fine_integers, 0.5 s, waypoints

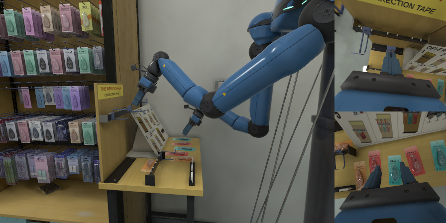R 445 -401 117, 57 0 -82, 0 -100 0, 52. L 657 -97 330, 55 1 -84, 0 -100 -1, 3. Base. Camera 384 719 410, 15 -98 -14, -99 -15 -2
44544,-40125,11671,-29953,-24,-9452,5193,65677,-9700,33004,-30042,6,-8970,305,0,0,0

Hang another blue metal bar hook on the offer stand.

44532,-40096,11691,-29951,-26,-9448,5194,68465,-9709,33971,-30046,24,-9026,8,2,3,1
